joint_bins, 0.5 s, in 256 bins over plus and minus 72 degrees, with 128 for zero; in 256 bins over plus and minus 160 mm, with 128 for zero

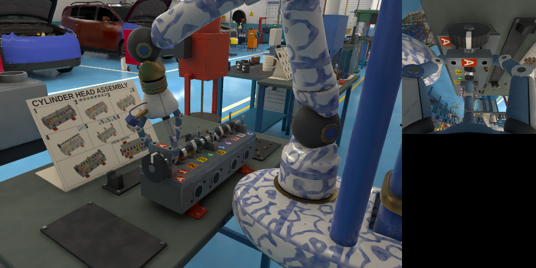R joints -52 13 -16 110 -10 67 71, 378 174 208, 0 -27 -96, 86 -49 14, 74, tips 0 -52 146, 45 26 147, -27 15 144. Torso joints 511. Base. Camera -86 712 507, 52 -77 -37, -82 -57 2

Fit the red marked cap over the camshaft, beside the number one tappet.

128 130 128 130 128 124 128 106 128 128 128 128 128 128 128 128 128 128 128 128 128
